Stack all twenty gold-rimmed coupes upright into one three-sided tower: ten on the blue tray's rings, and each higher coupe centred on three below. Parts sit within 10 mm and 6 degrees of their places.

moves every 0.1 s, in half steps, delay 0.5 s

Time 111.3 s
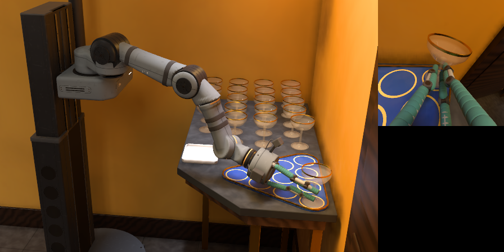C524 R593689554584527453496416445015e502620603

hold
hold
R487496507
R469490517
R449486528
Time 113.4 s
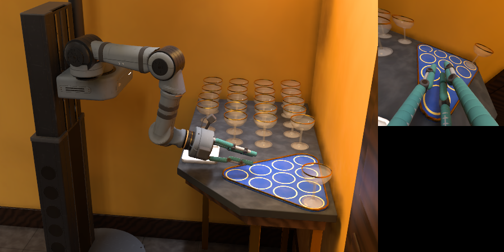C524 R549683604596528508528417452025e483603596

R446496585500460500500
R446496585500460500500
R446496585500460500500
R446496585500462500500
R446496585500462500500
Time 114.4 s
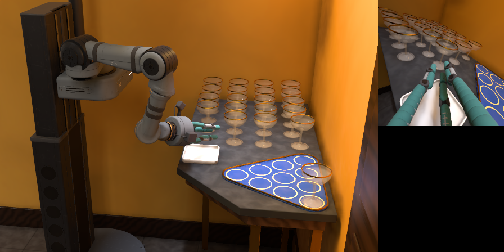C524 R519680650567528569552416483025e480602594

R483498525500488500500
R493500513500494500500
hold
hold
R500500500
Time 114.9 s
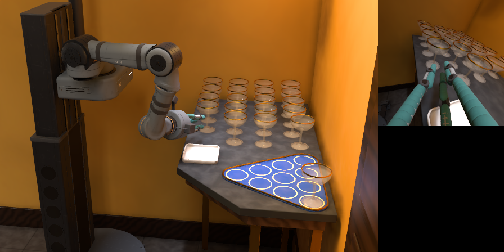C524 R509679665550528582555417495025e483601600

R501502501
R507508513
R516516527
R527528544
R532534555
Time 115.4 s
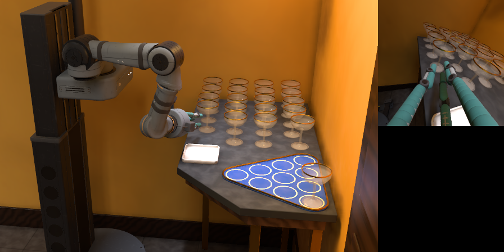C524 R508679666548528584555417496025e484601601

R532532555
R530528550
R524522541e516518552
R520516534
R514508525
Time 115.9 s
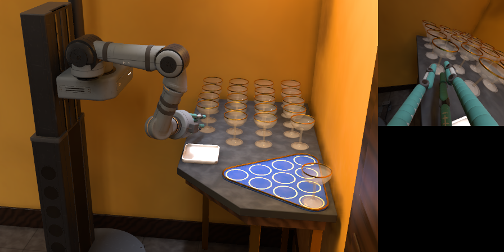C524 R513685675547527584555417496025e491607611

R510504518
hold
hold
hold
hold
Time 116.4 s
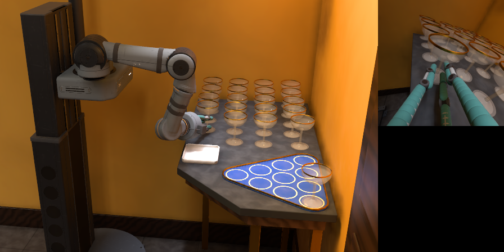C524 R520690686547527584555417496025e496612624

R500500500500500500485
hold
hold
hold
hold
hold
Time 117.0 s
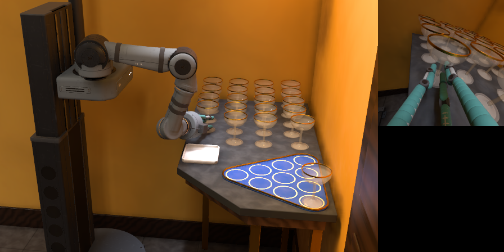C524 R520690687548527584555417496025e496612625

R500498500500500500494
R500486497
R500472492500502500500
R497462466500510500500
R496460439500518500500
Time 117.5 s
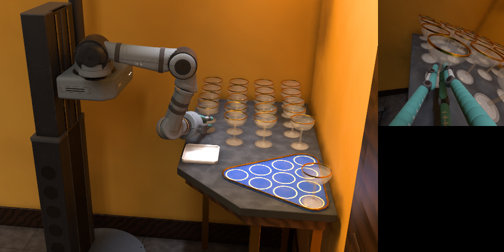C524 R520690687547527584555417496016e496612625

R496464414501524499500
R499468400501530499500
R507474394501532499500e451484428
R517480395501534499500
R533486397500534500500
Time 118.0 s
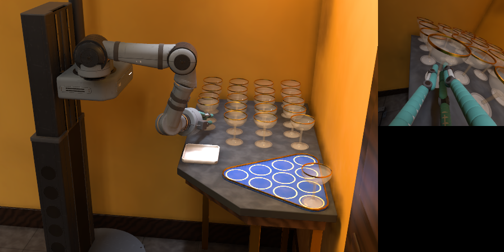C524 R520684682552528581555417494015e494605620

R547492400500534500500
R561498405500536500500
R568500412500536500500
R572502417500534500500
R576504418500534500500
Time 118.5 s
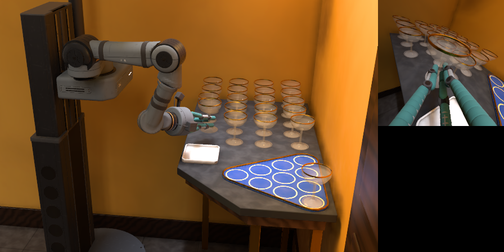C524 R522677655573527562550417478015e483599602

R579506421500534500500
R581504422500534500500e517500523
R579504424500534500500
R579504424499534499500
R579506424499534499500
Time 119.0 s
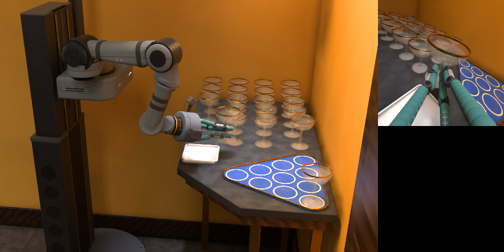C524 R539676630589528537541417463015e484598599

R579508424500534500500
R579506424499534501500
R579504427499534501500
R576506429500534500500
R574506432500532500500
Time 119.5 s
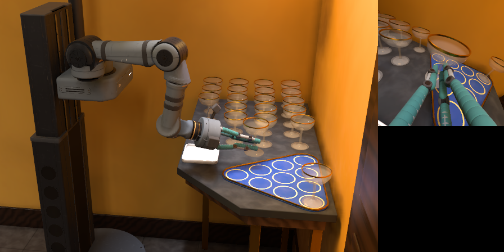C524 R561678609596527509528417452015e489599604

R565504441499528501500
R552502453500522503500
R537502466500516500500
R525502477500512500500
R514502492
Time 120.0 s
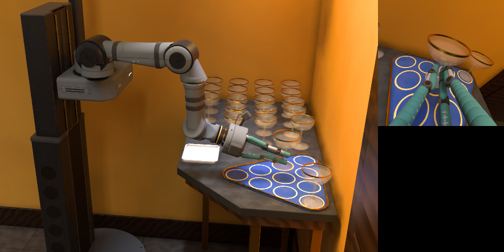C524 R582679588594527479512417446015e498603608

hold
R500498503
hold
R501500501
R507506499
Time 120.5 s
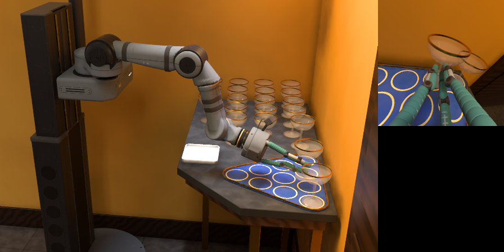C524 R593680577589528464503417444015e503606611

R513514496
R513524496
R508530497
R504528499
R500524500
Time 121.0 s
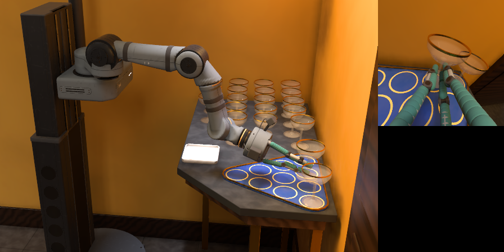C524 R594681577589528464504417445015e504607611

R500516500
R500510500
R499506501
hold
hold
